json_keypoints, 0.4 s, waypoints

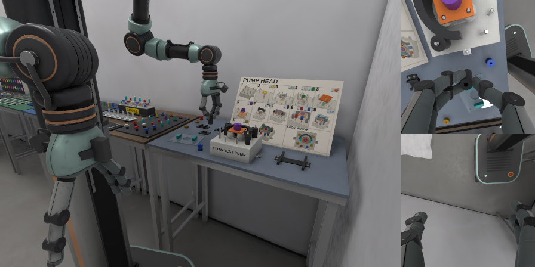R 182 -289 138, 0 0 -100, 0 100 0, 126, tips 0 -75 146, 12 74 147, -12 74 147. L 250 317 134, 0 0 -100, -54 -84 0, 8, tips 0 13 145, 12 -12 146, -12 -12 147. Base. Camera 412 -512 374, -22 91 -35, 97 23 -2
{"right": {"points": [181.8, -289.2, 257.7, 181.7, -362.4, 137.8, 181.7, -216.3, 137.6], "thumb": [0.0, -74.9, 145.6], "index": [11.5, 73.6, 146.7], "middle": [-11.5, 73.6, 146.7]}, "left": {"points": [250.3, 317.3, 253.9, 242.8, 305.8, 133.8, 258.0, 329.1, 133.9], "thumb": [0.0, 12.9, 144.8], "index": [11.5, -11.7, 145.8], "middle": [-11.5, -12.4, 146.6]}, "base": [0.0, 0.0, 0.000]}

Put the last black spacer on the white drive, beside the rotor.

{"right": {"points": [182.3, -289.4, 257.5, 182.2, -362.5, 137.5, 182.2, -216.4, 137.5]}, "left": {"points": [297.1, 258.2, 278.8, 292.9, 249.5, 158.8, 301.5, 267.5, 158.8], "thumb": [0.0, 3.4, 140.9], "index": [11.5, -5.0, 143.0], "middle": [-11.5, -4.6, 143.2]}, "base": [-0.3, 0.1, 0.000]}
